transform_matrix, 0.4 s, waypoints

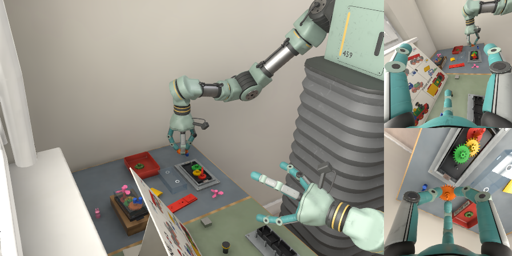R 520 -323 77, 0 0 -100, 97 23 0, 28, tips 0 -22 146, 19 11 146, -19 11 146. L 482 156 232, 44 -90 -7, -87 -44 23, 142, tips 0 82 147, 71 -41 147, -71 -41 147. Base. Camera 895 666 723, -34 -81 -47, -92 38 1
right matrix: -0.226 0.974 0.004 0.520 0.974 0.226 0.000 -0.323 -0.001 0.004 -1.000 0.077; gripper: 0.028; thumb: 0.000 -0.022 0.146; index: 0.019 0.011 0.146; middle: -0.019 0.011 0.146
left matrix: 0.234 -0.868 0.438 0.482 0.039 -0.441 -0.897 0.156 0.971 0.227 -0.069 0.232; gripper: 0.142; thumb: 0.000 0.082 0.147; index: 0.071 -0.041 0.147; middle: -0.071 -0.041 0.147
base: 0.000 0.000 0.000

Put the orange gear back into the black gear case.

right matrix: -0.047 0.999 0.005 0.501 0.999 0.047 -0.001 -0.274 -0.001 0.004 -1.000 0.071; gripper: 0.013; thumb: 0.000 -0.012 0.142; index: 0.007 0.004 0.140; middle: -0.006 0.003 0.139
left matrix: 0.233 -0.868 0.438 0.483 0.039 -0.442 -0.896 0.155 0.972 0.226 -0.069 0.232
